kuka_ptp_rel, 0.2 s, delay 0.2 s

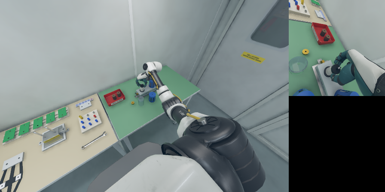R joints 34 26 73 47 -81 -41, 570 -371 115, -1 -1 -100, 82 58 -1, 34, tips 15 22 124, 23 72 125, 6 71 125, -10 41 65, -21 39 59. Torso joints 453. Base. Head -34 50. Camera 55 -49 701, 53 -36 -77, -56 -83 0

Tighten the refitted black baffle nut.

PTP_REL {A1 2.24, A2 -0.19, A3 -3.56, A4 0.60, A5 -2.01, A6 -5.30}
GRIP(29.3)
SET_thumb({thumb_x 0.1, thumb_y -3.6, thumb_z 0.1})
SET_index({index_x 0.0, index_y -1.2, index_z 0.0})
SET_middle({middle_x 0.0, middle_y 0.4, middle_z 0.1})
